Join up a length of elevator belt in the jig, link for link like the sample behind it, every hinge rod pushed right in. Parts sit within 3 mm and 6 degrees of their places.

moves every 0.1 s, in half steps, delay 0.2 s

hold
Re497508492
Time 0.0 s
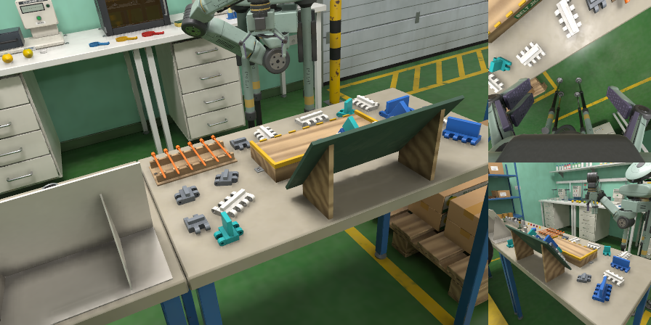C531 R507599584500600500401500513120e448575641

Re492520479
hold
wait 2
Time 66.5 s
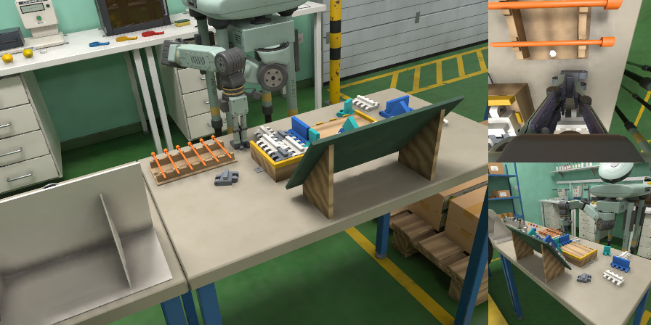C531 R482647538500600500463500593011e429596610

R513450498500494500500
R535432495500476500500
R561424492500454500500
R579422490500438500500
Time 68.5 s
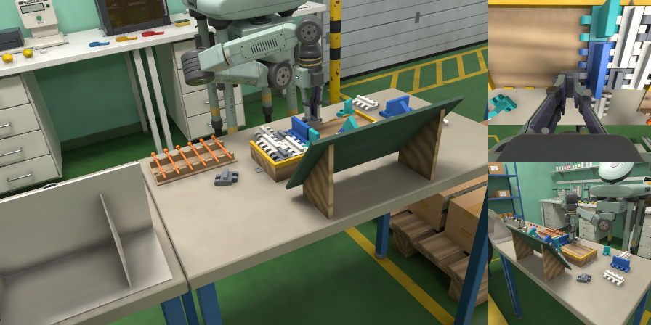C531 R538631530500600500408500461011e455595554

R500500500
hold
R500502500500498500500
R500504500
R500508500
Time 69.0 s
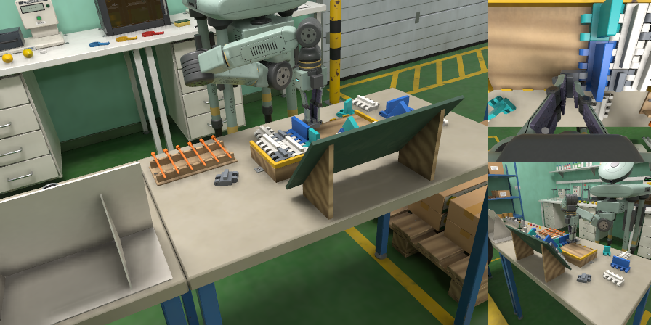C531 R538631530500600500408500460011e455595554

R500510500
R500510500
R500512500
R499512499
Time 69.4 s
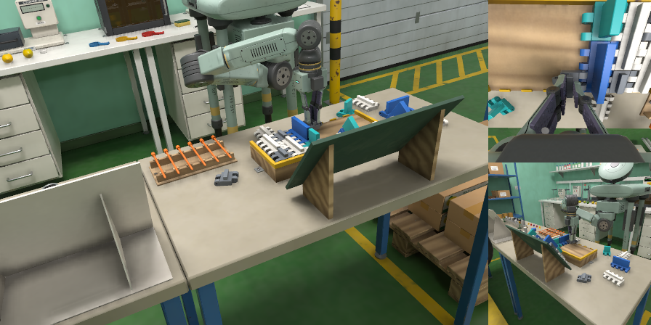C531 R538633530500600500408500460011e454596554

R499512499
R497510500
R499510501
hold
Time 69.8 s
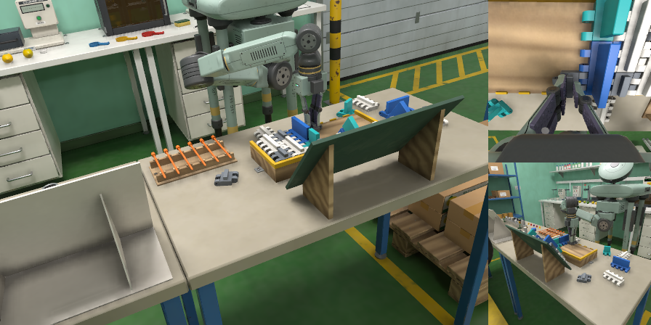C531 R538636530500600500408500460011e454597554

R500502500
hold
hold
R500500500500500500521
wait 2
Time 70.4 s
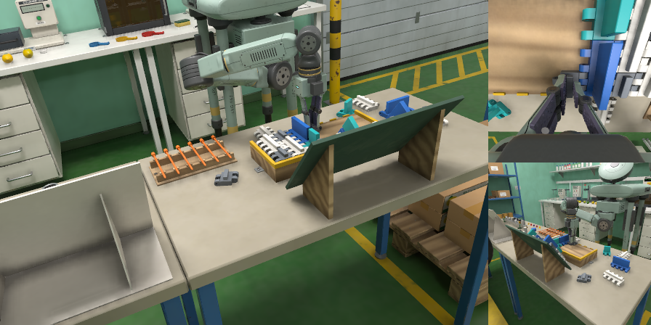C531 R538636530500600500408500460011e454598554

hold
hold
hold
R500486500
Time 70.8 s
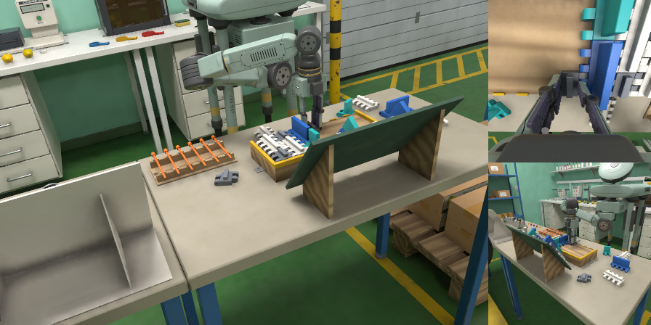C531 R538636530500600500408500460032e454598554

R499460501
R485440507
R466434518
R443452528500502500500e462472560
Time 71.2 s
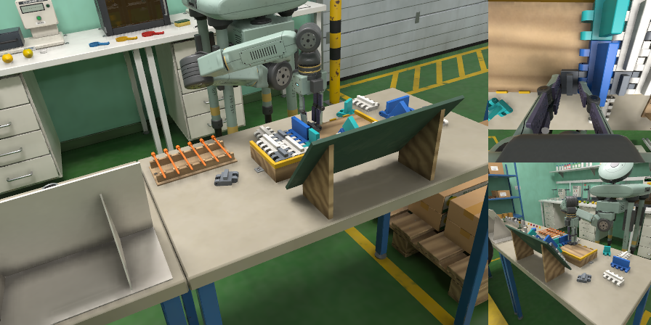C531 R538631530500600500408500460032e454595555

R423482540e440478589
R412516546501502501500e430490608
R415540546e433514605
R416558544501502501500e437534600
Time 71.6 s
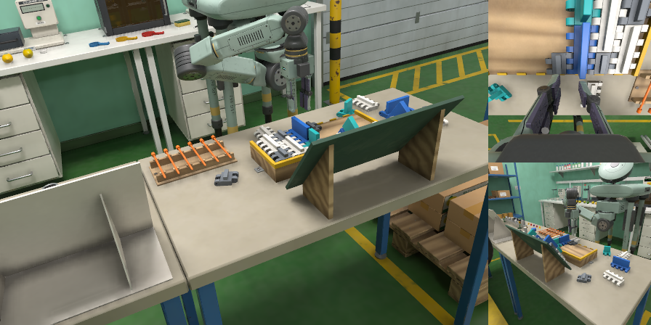C531 R525624537500600499408500461032e443591571

R420562543500502500500e446530609
R436560532e461526593
R457556522501502501500e474528559
R479540510e486524523
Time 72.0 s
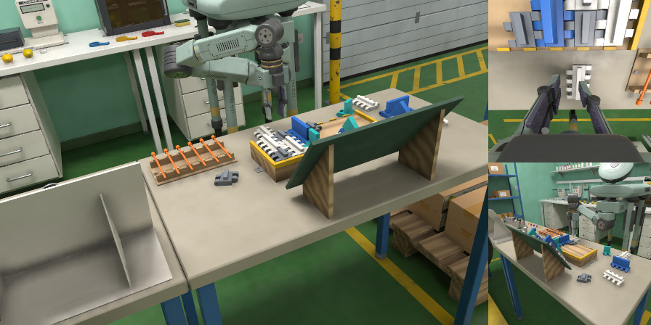C531 R508635545500600499407500462032e432597592

hold
hold
hold
hold
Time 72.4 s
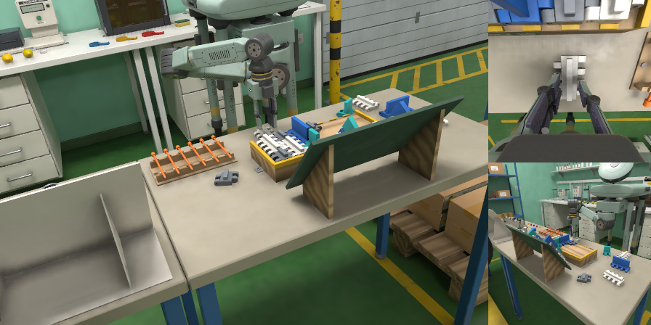C531 R504642548500600500407500462032e430600595

R500512500
R500522500
R501526499
R501522499
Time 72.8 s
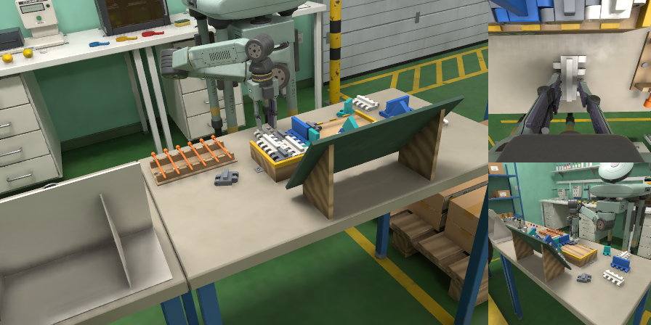C531 R504644547500600500407500463032e430602595

R501516501
R500508500
hold
hold
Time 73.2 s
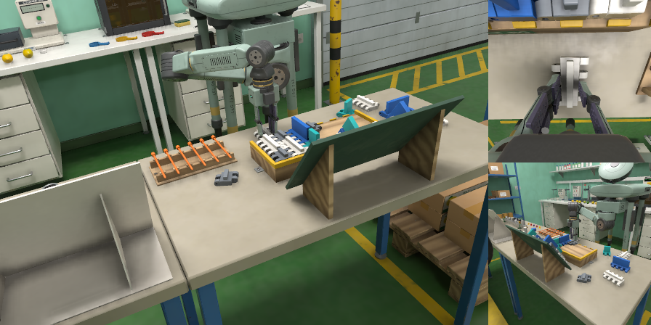C531 R504647547500600500407500462032e429603595

R500500500500500500468
hold
hold
hold
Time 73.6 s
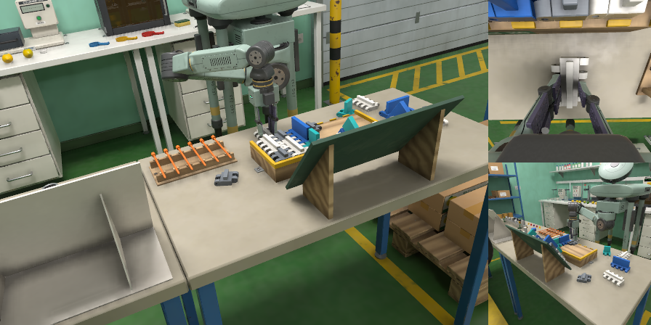C531 R504647547500600500407500463024e429603595

hold
hold
hold
hold
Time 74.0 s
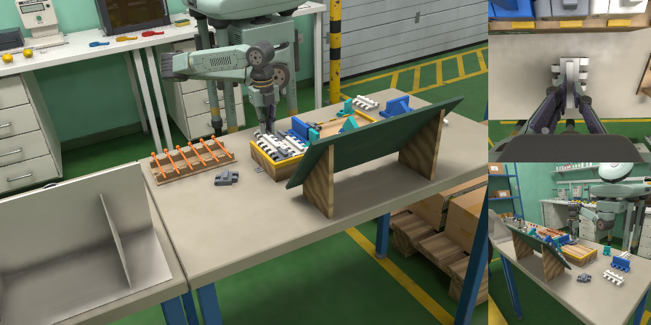C531 R504647547500600500407500463012e429603595

R500496500
R500478500
R503454497
R513426490e518454484
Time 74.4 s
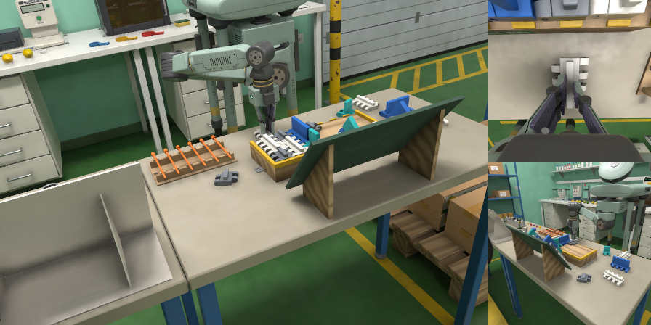C531 R504646547500600500407500463011e429603595

R524408481e526442470
R529402475e532438464
R532408472e536440462
R542426465e539454448
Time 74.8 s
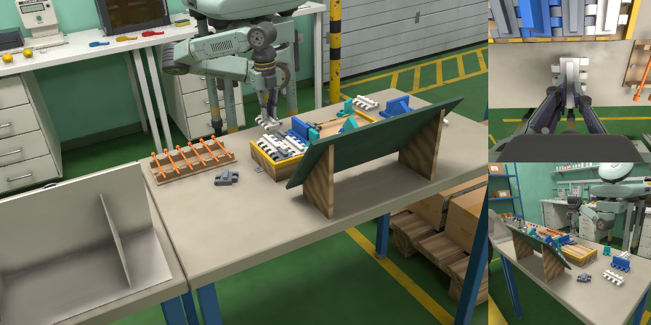C531 R508629544500600500407500463011e434592590

R551452458500498500500e541482423
R565474443e549492406
R575490433e557494403
R583498428e566486411
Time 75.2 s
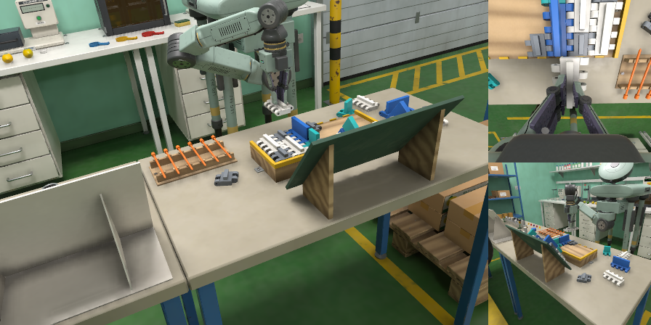C531 R518617536500600501408500462011e443586576

R585504429499498499500e569496414
R582508432e569500422
R578516433
R564536445
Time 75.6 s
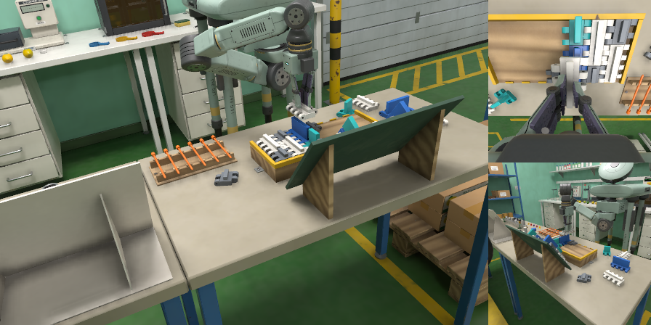C531 R535617521500600501408500461011e458585557

R547558459
R525564480
R508556494499498499500
R499532501
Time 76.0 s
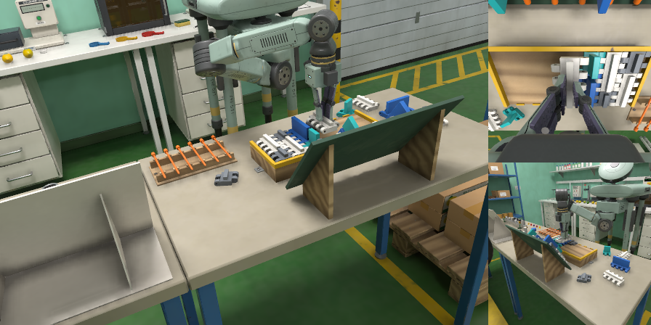C531 R546627513500600501408500461011e466588549

hold
hold
R500500500
hold
R500502500
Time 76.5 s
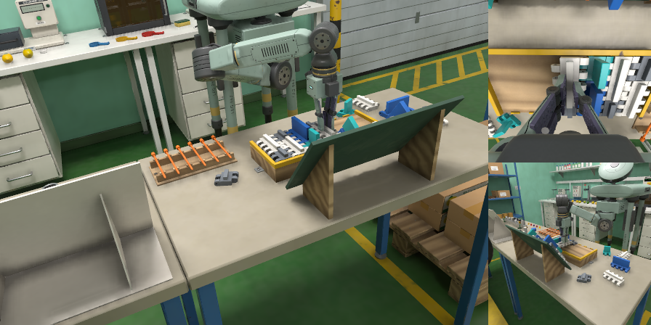C531 R546631513500600500408500460011e465590548

R501504499499502501500
R500508500
R499510501
R499510501
R500510500
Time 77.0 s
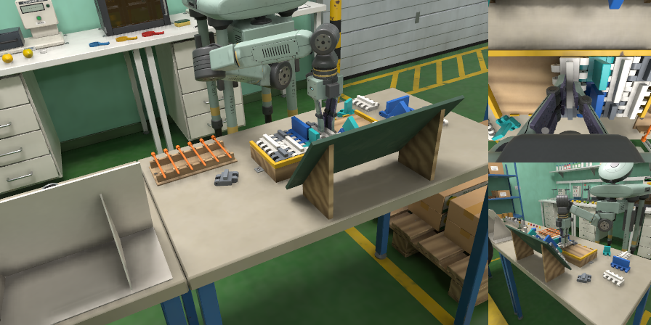C531 R545633513499600500408499461011e465590548

R500510500
R500512500
R499512499
R499510499
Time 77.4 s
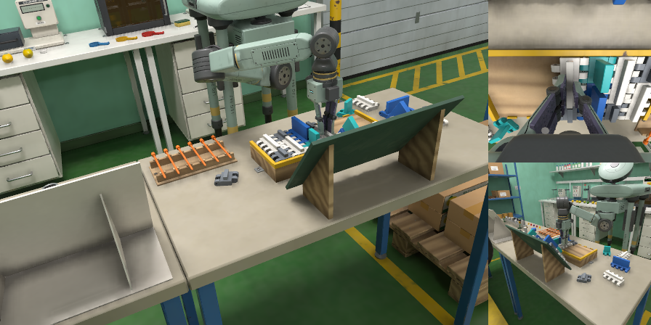C531 R545635513499600500408499461011e464591548

hold
R500502500
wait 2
R500502500500500500521
hold
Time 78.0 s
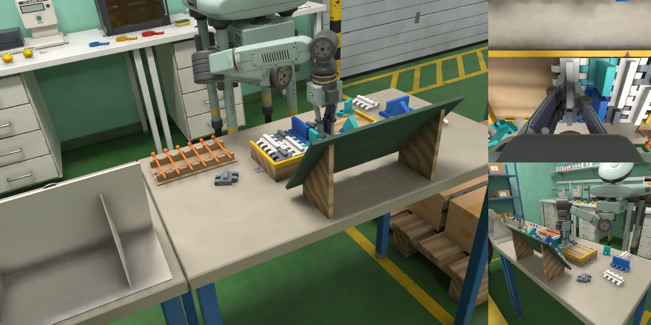C531 R545636513500600500408500461011e464592548

hold
hold
hold
hold
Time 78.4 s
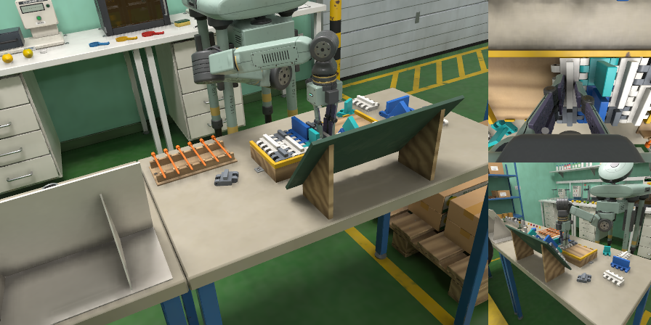C531 R545636513500600500408500461026e464592548

R500484500
R499456499
R486434495e503468514
R467426491500504500500
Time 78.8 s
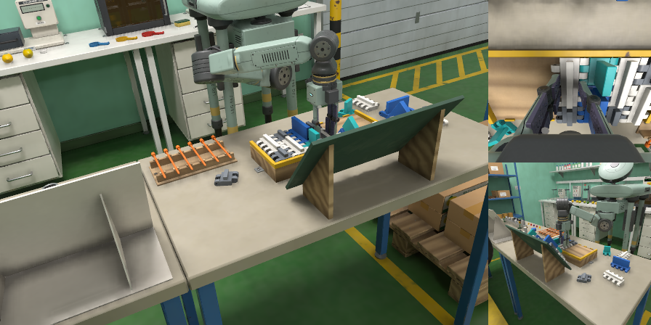C531 R545634513499600500408499461032e464591548

R440440481500510500500
R415464471500516500500
R396486464500520500500
R392498463500522500500
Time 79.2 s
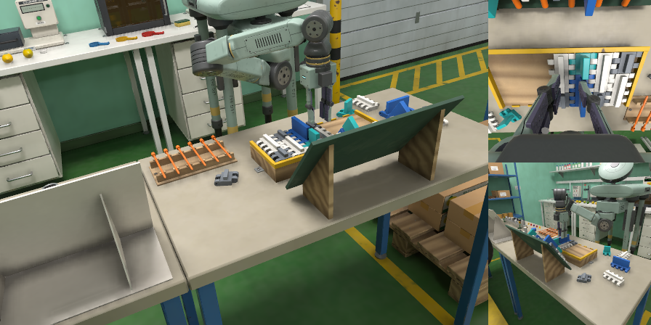C531 R537621510500600500406500465032e460587554

R390510464500522500500e454514539
R395524465500520500500e460516536
R393532464501520501500
R397536465500520503500
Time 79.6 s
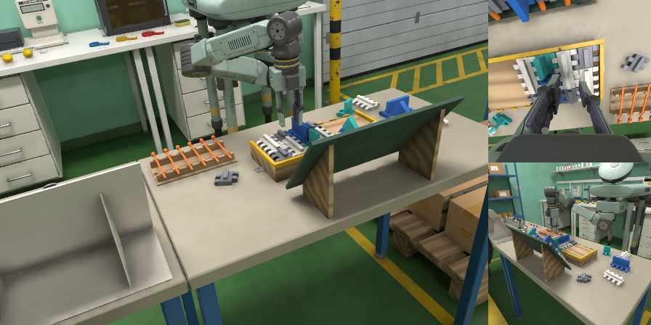C531 R514621502501600500402500480032e451590562

R395540465499520501500
R395542465499520501500
R399544467500520500500
R402544467500520500500
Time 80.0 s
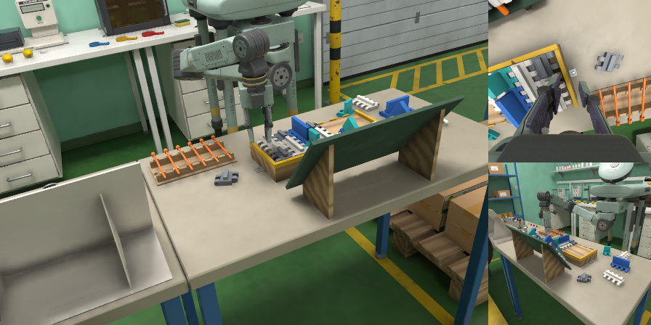C531 R493629495500600500400500494032e444596567

R416546472499514501500
R446546481499508501500
R474538489
hold
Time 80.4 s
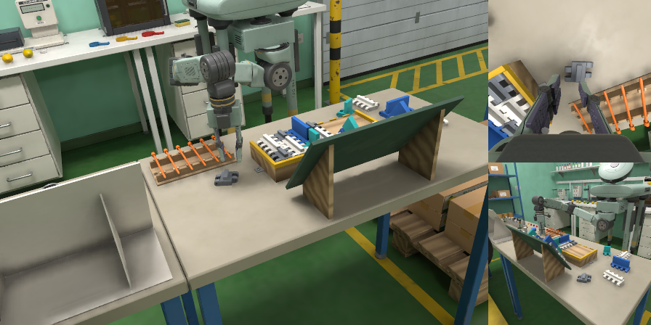C531 R474638489501600500400501506032e440602569

R499504499
hold
R500500500
R501504501
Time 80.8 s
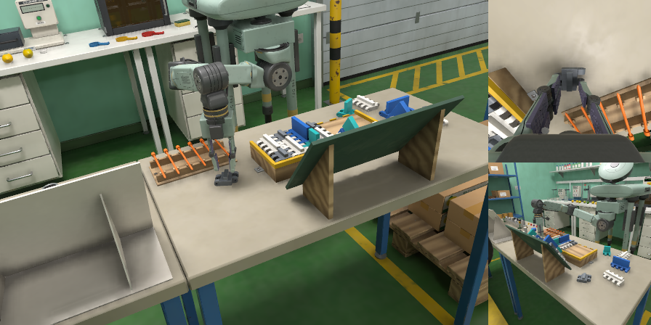C531 R472642488500600500400500506032e440603569

R501514501
R500524500500502500500
R500526500
R500520500
R500512500
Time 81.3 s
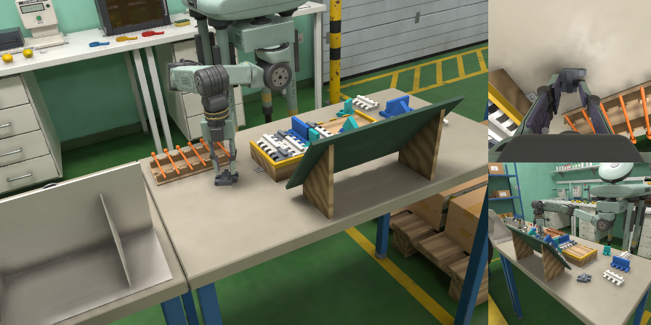C531 R472645488500600500400500507032e439605569

hold
R500502500
R500500500500500500467
hold
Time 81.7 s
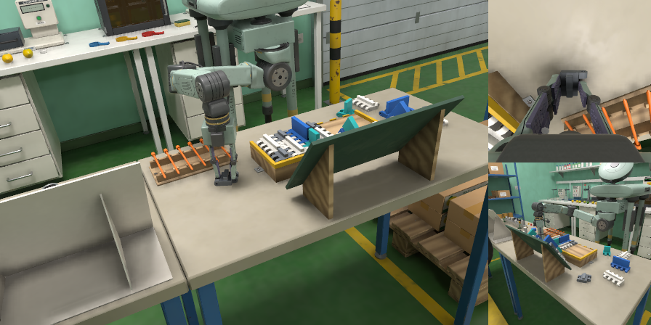C531 R472647488500600500400500507032e439606570

hold
hold
hold
hold
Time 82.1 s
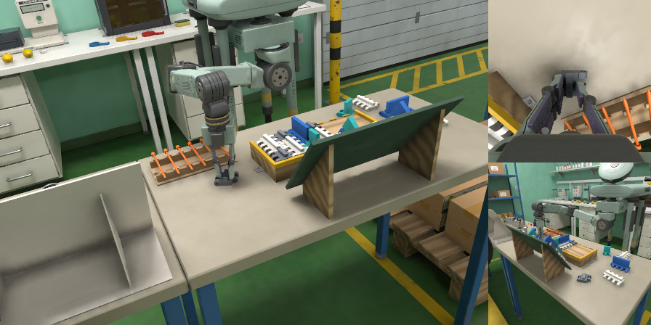C531 R472647488500600500400500507014e439606570

hold
hold
R500496500
R503478500
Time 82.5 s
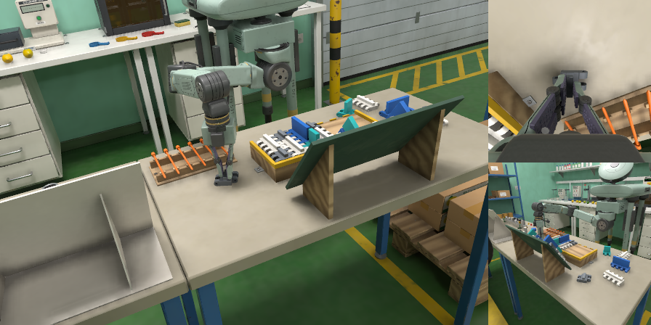C531 R472647488500600500400500507011e439606570

R509456503
R530440509499496501500
R554432516500492500500
R575430520500488500500
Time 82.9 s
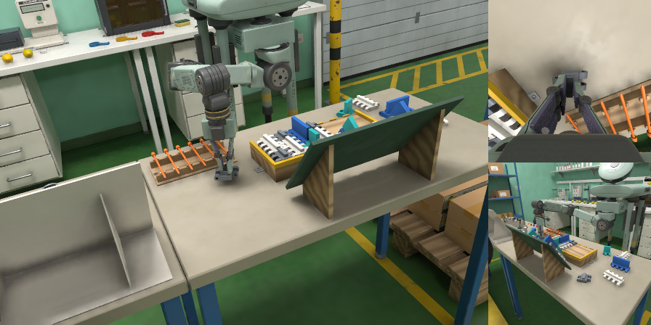C531 R475640489500600500400500506011e440602569

R582434521501488501500
R587446522501486501500e529460481
R594452526501484499500
R598460528501484499500
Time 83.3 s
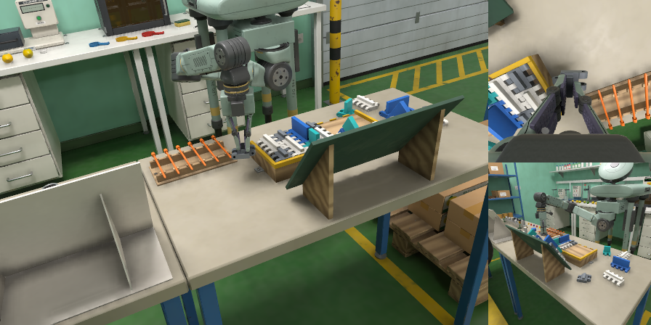C531 R491627493499600500400499498011e446594566

R597464526501484499500
R600466526501484499500
R600468526500484500500
R601480528500484500500
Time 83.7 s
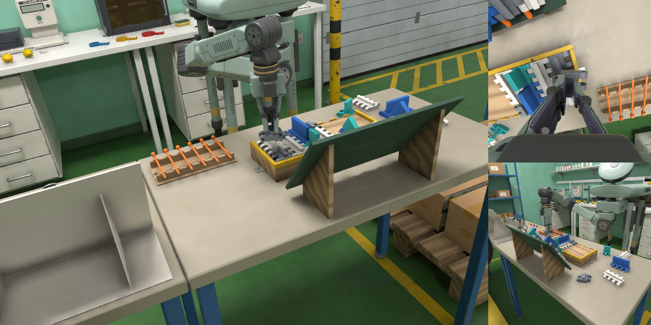C531 R511619499500600500401500486011e453588560

R604490528500482497500e545480468
R602500526500482497500
R605506529501482499500
R605516529500484500500
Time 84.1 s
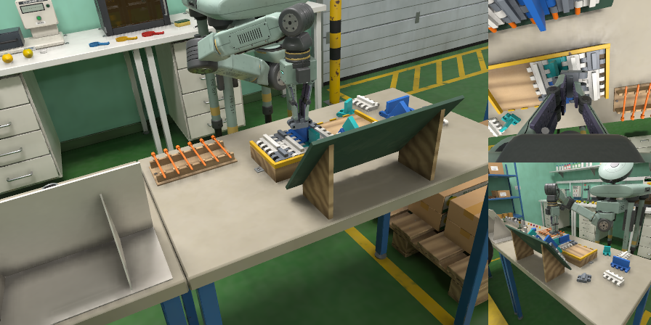C531 R532616504500600500403500474011e462584554

R600526526500484500500
R588540524499486499500
R577554521500488497500
R547556512e519516480
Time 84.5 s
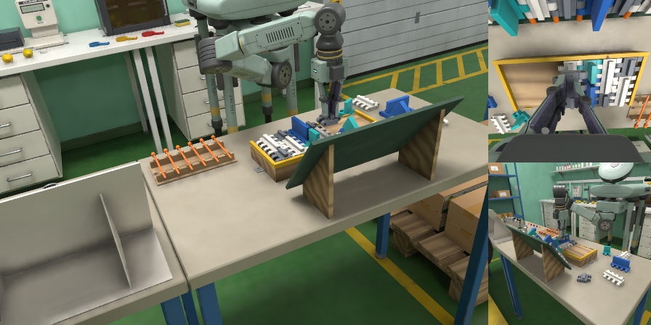C531 R553621510499600500407499463011e473584545

R523550505
R507530501
R501512501
hold
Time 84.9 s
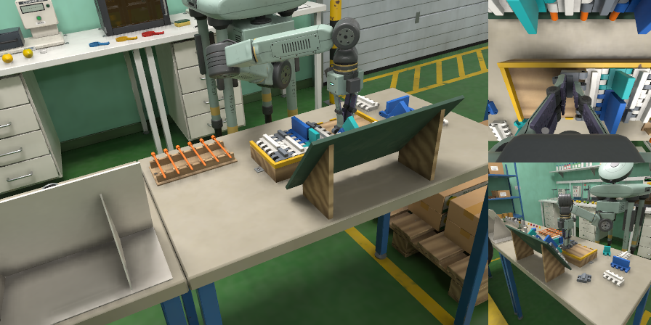C531 R559631512500600500408500461011e476588542

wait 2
R499500499
R500502497500498503500
R499506499
R500510500
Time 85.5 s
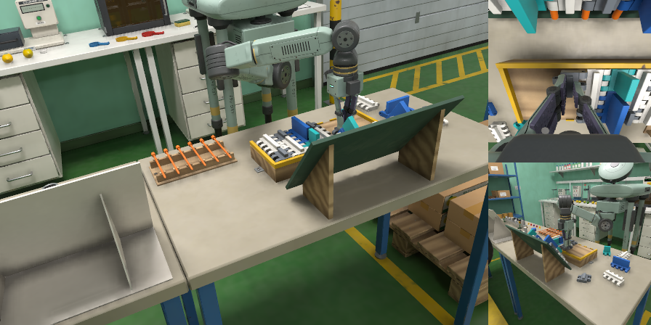C531 R559631512500600500408500461011e476588542

R499512501
R500512500
R500510500
R500510500
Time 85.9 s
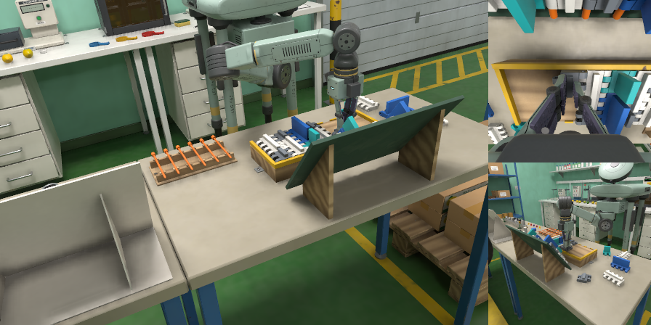C531 R559633512499600500408499460011e476589542

R500512500
R500512500
hold
hold
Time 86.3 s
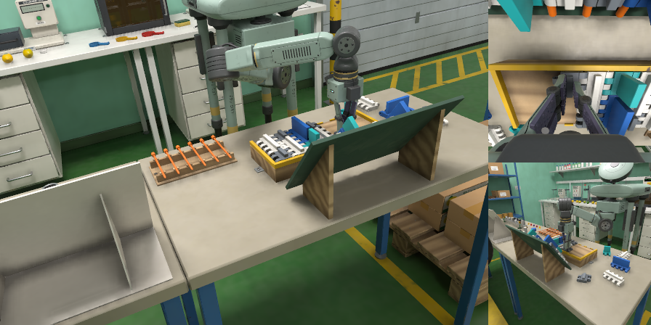C531 R559636512499600500408499460011e476590541

R500502500500500500521
hold
hold
hold
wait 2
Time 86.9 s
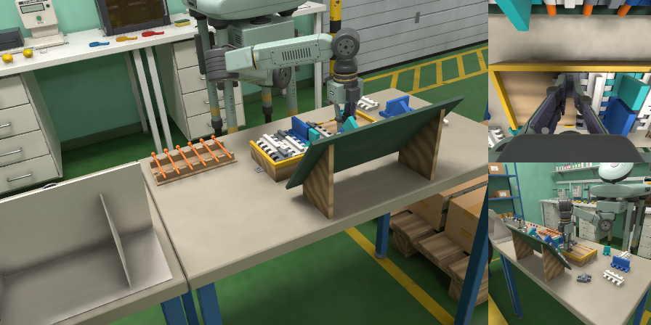C531 R559636512499600500408500460011e475590541

hold
hold
R501496499
R504476501
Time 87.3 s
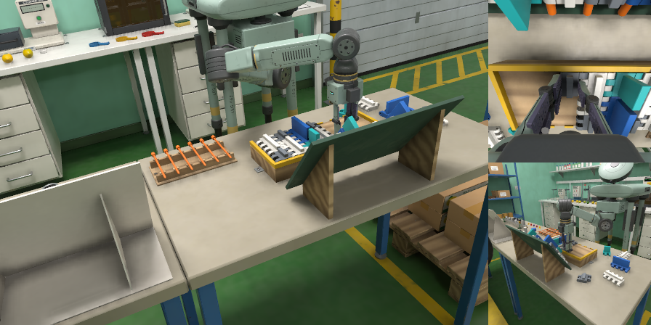C531 R559636512499600500408499460032e475590541

R510456504500504500500
R534460516500518500500
R561476526500534500500e548480488
R586494535500552500500e565492476
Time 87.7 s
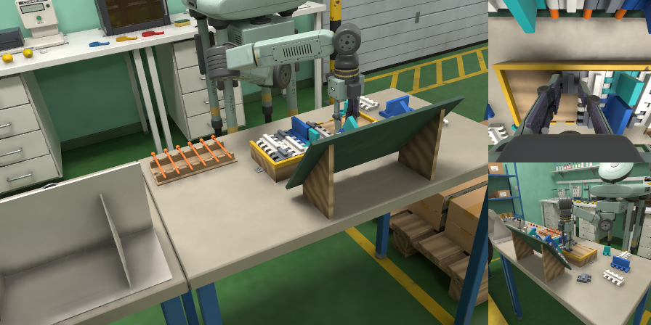C531 R561630513499600500407499462032e478586542

R597500540500564500500e576500470
R603504546500570500500e584500473
R606506546499570499500e587504476
R603510546499570499500e589506480
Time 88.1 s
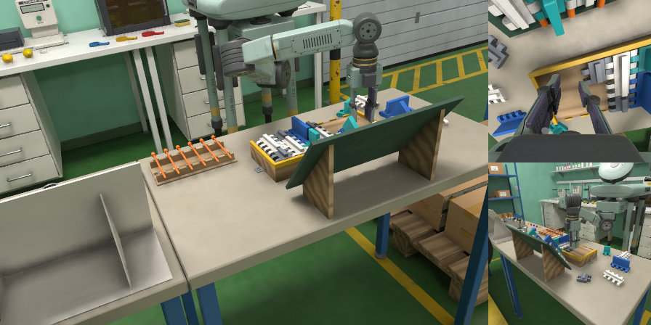C531 R578629520499600500400499500032e494585536

R603512543500570497500e592512483
R603514543500570497500e595512488
R603516543500570500500e595500499
R603518546500572500500e600506502
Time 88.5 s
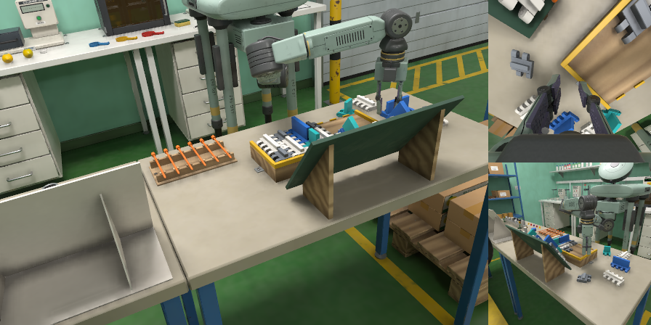C531 R600631530500600500412500548032e514587533

R606520546499572499500e601516505
R603524543500568497500e595514511
R594526540500562497500e585506518
R569532530499542499500
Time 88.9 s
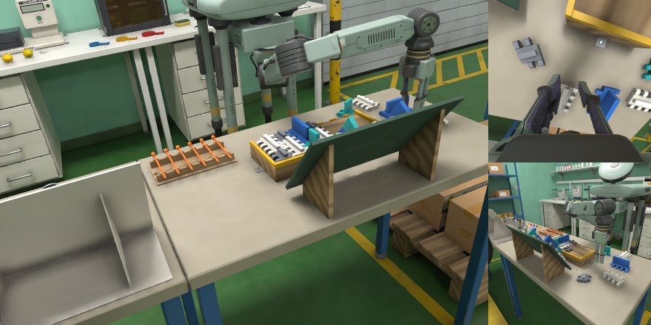C531 R621635539499600500446499584032e535588535

R540534516499520499500
R517524505
R504510501500502497500
hold
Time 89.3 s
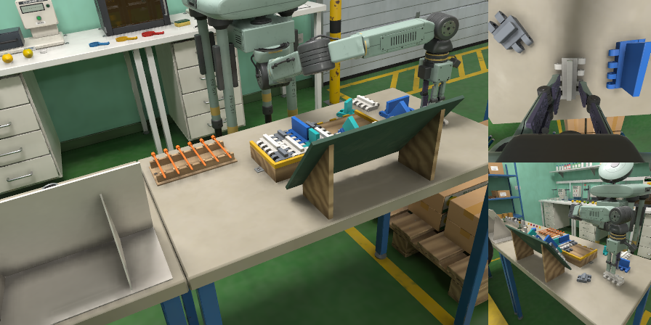C531 R634641545499600500470500595032e545590537

hold
R500510500
R500520500
R499526499
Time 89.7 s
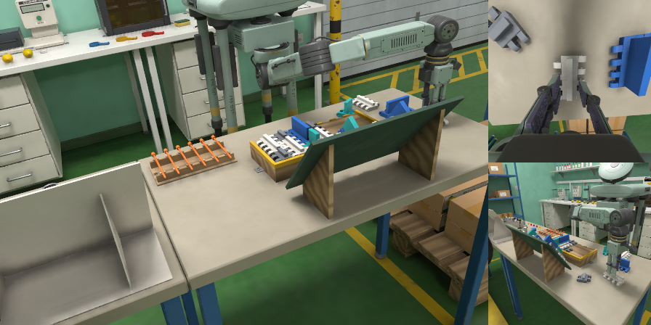C531 R634642545500600500470500595032e544591536

R499524499
R500516497
R501508499500500500468
hold
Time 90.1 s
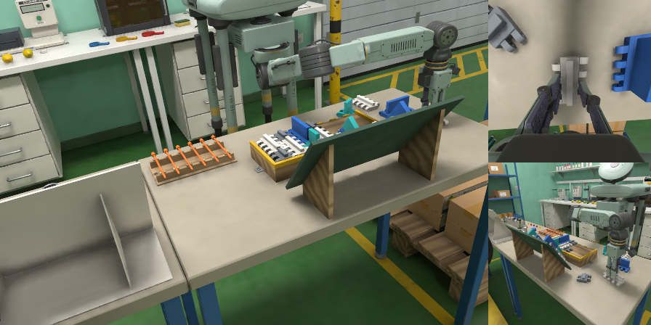C531 R634647545500600500470500595032e544593535

hold
hold
hold
hold
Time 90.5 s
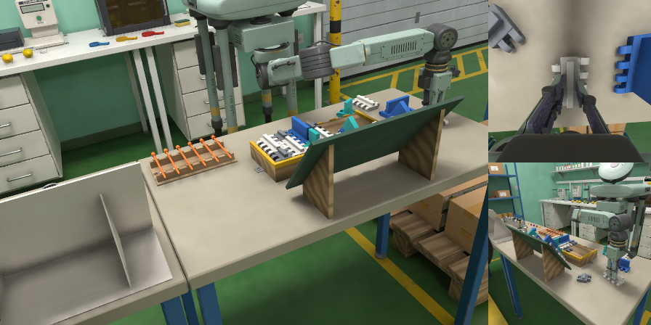C531 R634647544500600500470500595014e544593535

hold
hold
R500496500
R497478500
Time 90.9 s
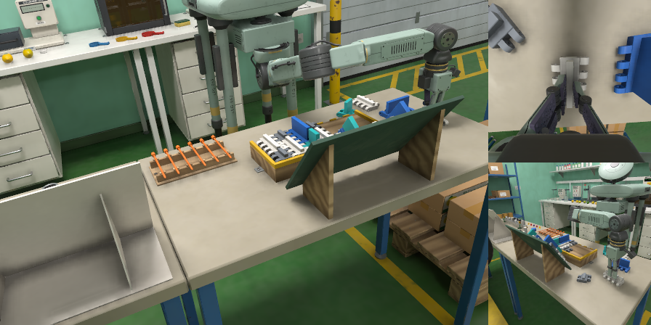C531 R634647544500600500470500595011e544593536

R490458499500496500500
R465448494500484500500
R438446490500468500500
R415448485500454500500
